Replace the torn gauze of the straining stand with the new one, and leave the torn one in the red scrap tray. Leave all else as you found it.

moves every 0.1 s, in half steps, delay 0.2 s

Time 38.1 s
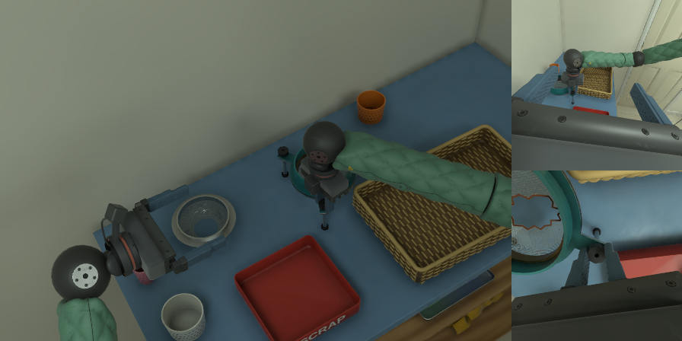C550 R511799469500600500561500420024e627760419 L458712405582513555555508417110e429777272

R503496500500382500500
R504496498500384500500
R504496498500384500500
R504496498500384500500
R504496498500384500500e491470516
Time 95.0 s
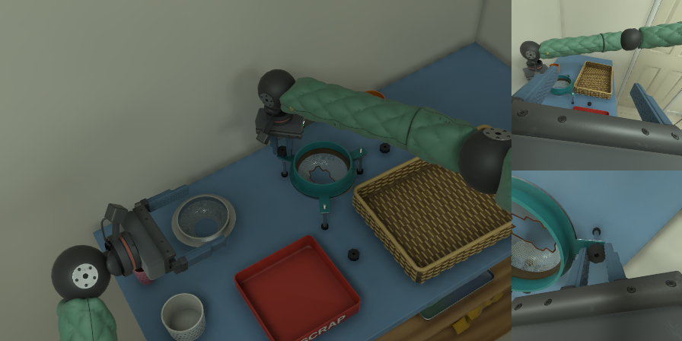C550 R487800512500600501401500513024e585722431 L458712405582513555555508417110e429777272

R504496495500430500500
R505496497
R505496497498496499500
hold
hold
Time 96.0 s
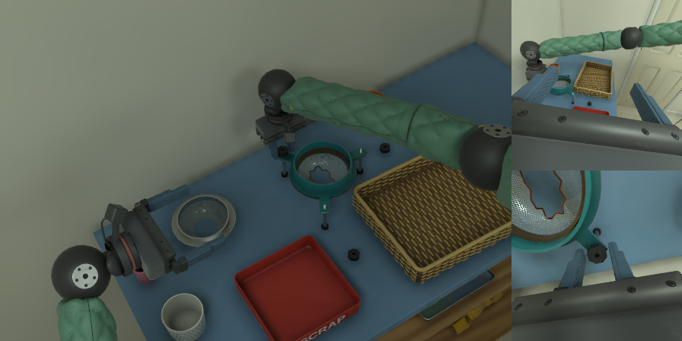C550 R487800512500600500412500452036e585720432 L458712405582513555555508417110e429777272

R503496497500548500500
R504496498500590500500e451508477
R504496498500610500500
R504498495500614500500
R504498495500616500500
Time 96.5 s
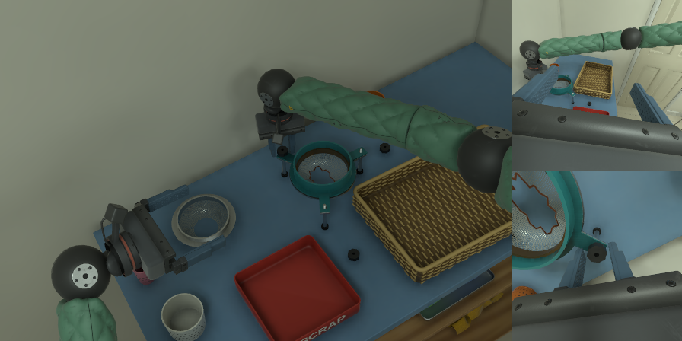C550 R487799512500600500400500492036e585721431 L458712405582513555555508417110e429777272

R505496497500616500500
R504496498500616500500
R503496497500616500500
R503494497500616500500
R504494495502616501500e460510482
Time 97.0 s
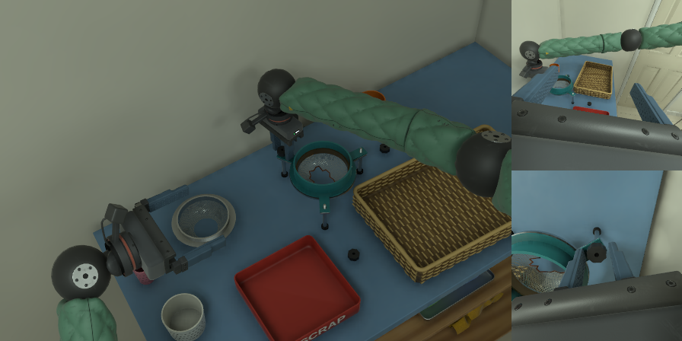C550 R488800512501600500443501582036e584723430 L458712405582513555555508417110e429776272

R504496495502616501500
R504498495500616500500
R504496498500616500500
R503496497500616500500
R505498497500614500500
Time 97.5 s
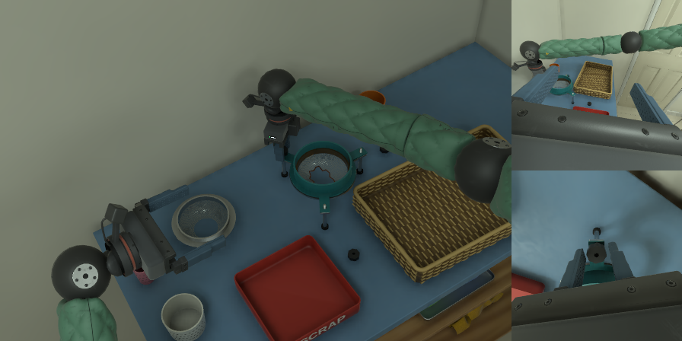C550 R487799512500600500543500590036e584726429 L458712405582513555555508417110e429776272

R503494497500616500500
R504496498500616500500
R503496497500616500500
R505496497500614500500
R503496497500614500500
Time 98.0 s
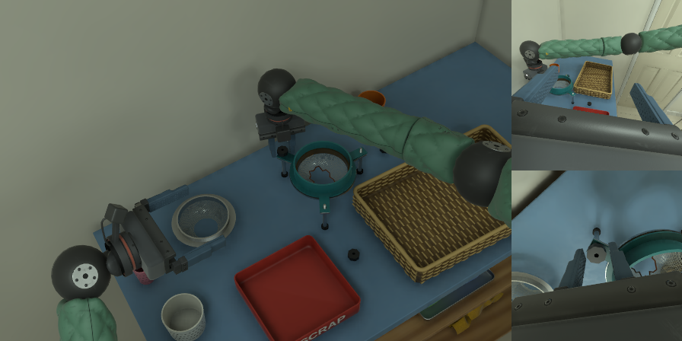C550 R488799512500600500600500508036e583727428 L458712405582513555555508417110e429776272

R504496498500616500500e453500481
R504498495500608500500
R504498495500570500500
R503494497500528500500
hold
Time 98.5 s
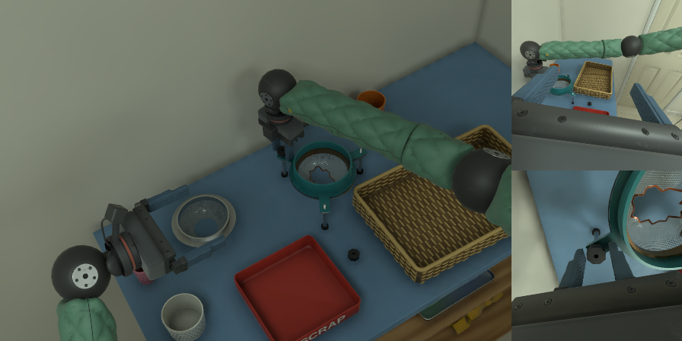C550 R488800512500600500562500421036e583730427 L458712405582513555555508417110e429776272

R504496498500500500464
hold
hold
hold
R504496495500492500500
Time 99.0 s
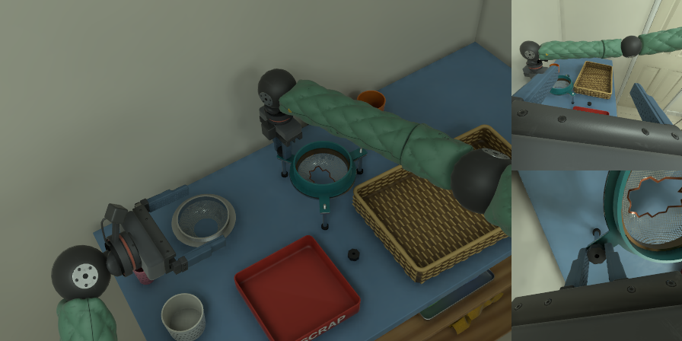C550 R488800512500600500558500418025e582730427 L458712405582513555555508417110e429776272

R504496495500454500500
R504496495500412500500
R504496495500390500500
R504496495500384500500
R504496495500382500500
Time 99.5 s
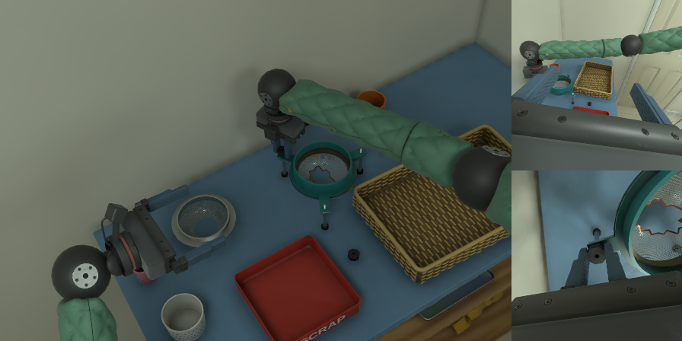C550 R487800512500600500586500448024e583729427 L458712405582513555555508417110e429776272

R505496497500384500500
R505496497500382500500
R505496497500384500500e458488488
R505496497500384500500
R505496497500384500500
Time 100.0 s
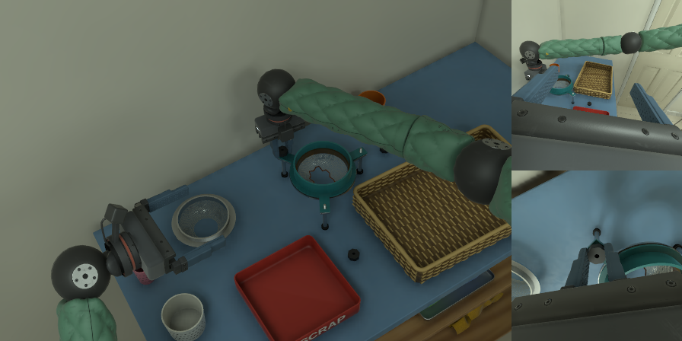C550 R487800512500600500587500548024e584726429 L458712405582513555555508417110e429776272

R505496497500386500500
R505496497500382500500
R507496498500382500500
R507496498500384500500
R507496498500384500500
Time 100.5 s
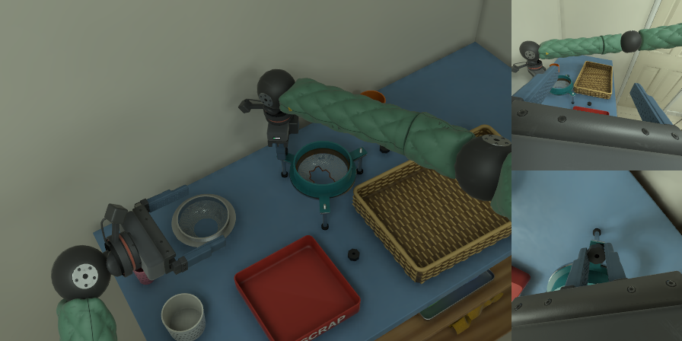C550 R487799512500600500502500600024e584725430 L458712405582513555555508417110e429776272

R506496500500384500500
R506496500500386500500
R506496500500384500500e456496484
R506496500500384500500
R505496497500386500500
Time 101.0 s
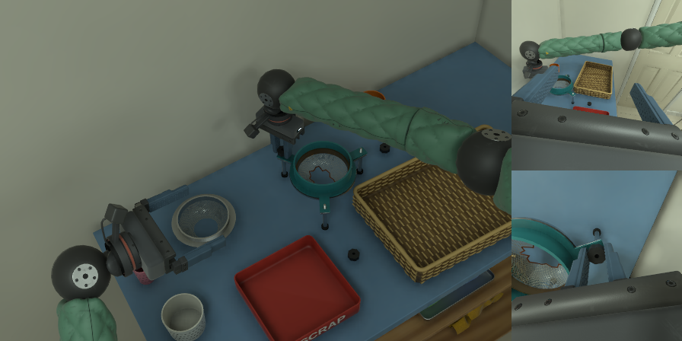C550 R487799512500600500414500551024e584722431 L458712405582513555555508417110e429776272

R504494498500384500500
R504494498500392500500
R504488498500432500500
R504480498
R504476498
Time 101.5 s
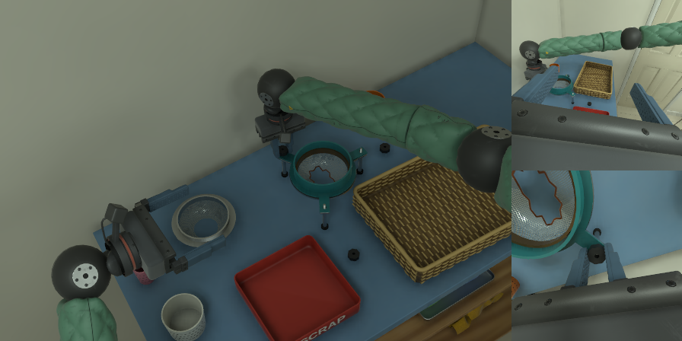C550 R488799512501600500410500457024e584721431 L458712405582513555555508417110e429776272

R503478497502500501500
hold
hold
hold
hold
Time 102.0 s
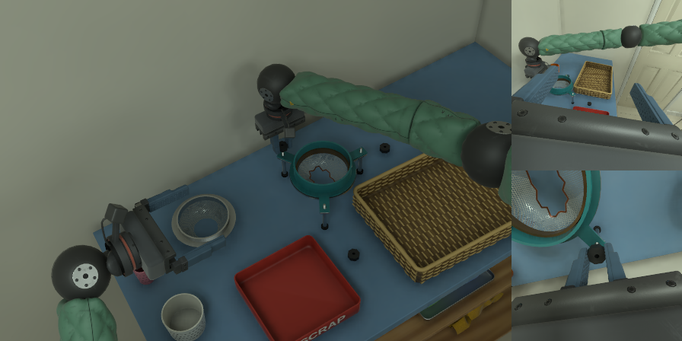C550 R488796512500600501412500452024e586719433 L458712405582513555555508417110e429776272

hold
R505496497
R507496498
hold
hold
hold
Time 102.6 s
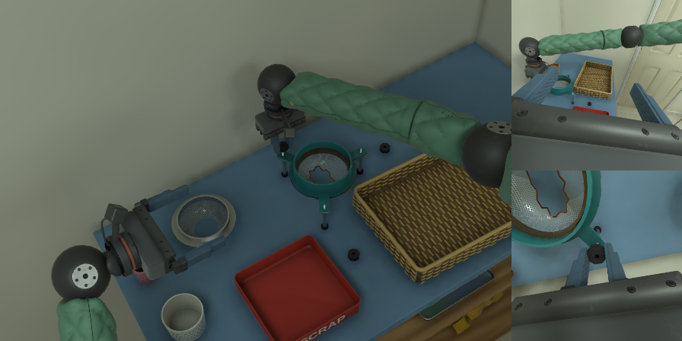C550 R488796512500600500412500453024e587719433 L458712405582513555555508417110e429776272

R499478489500522500500
R497466476499546502500
R487484450499562502500
R483518425500570500500
R476538411500574500500e487552478
R476542411500574500500
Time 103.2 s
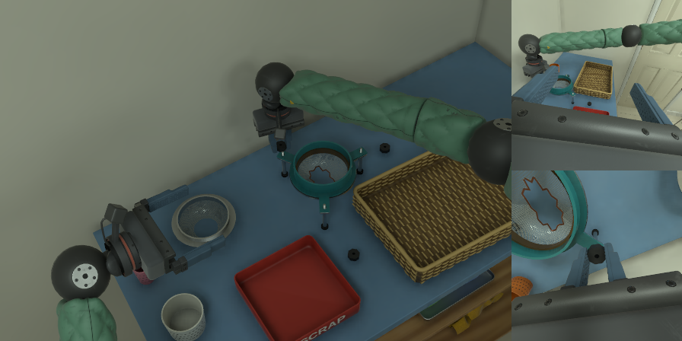C550 R486792507500600500402500479024e590720434 L458712405582513555555508417110e429776272

R476546411499572502500
R476544411499572502500
R477542410499572502500
R476544411500574500500
R483550430500570500500
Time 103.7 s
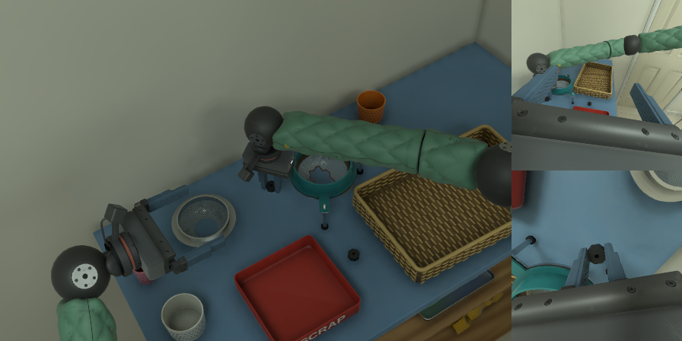C550 R479804485500600500410500543024e594732430 L458712405582513555555508417110e429776272

R489554451500560500500e469548466
R495546475499542502500
R501538490500524500500
R503520500
R503510497500502500520
